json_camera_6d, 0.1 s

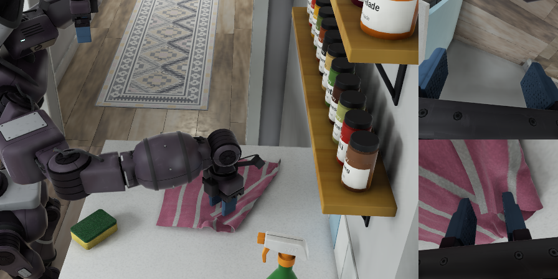R 33 159 1398, 0 81 59, 64 45 -62, 36. L -364 -317 1643, -1 81 59, -20 -58 79, 94. Camera 990, 1 -81 -59
{"right": {"position": [0.033, 0.159, 1.398], "rotation": [0.766, -0.379, 0.519, 0.643, 0.453, -0.617], "gripper": 0.036}, "left": {"position": [-0.364, -0.317, 1.643], "rotation": [-0.979, 0.113, -0.168, -0.202, -0.581, 0.788], "gripper": 0.094}}

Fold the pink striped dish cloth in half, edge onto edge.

{"right": {"position": [0.033, 0.143, 1.390], "rotation": [0.766, -0.379, 0.519, 0.642, 0.452, -0.618], "gripper": 0.036}, "left": {"position": [-0.365, -0.317, 1.643], "rotation": [-0.979, 0.113, -0.167, -0.202, -0.581, 0.788], "gripper": 0.094}}
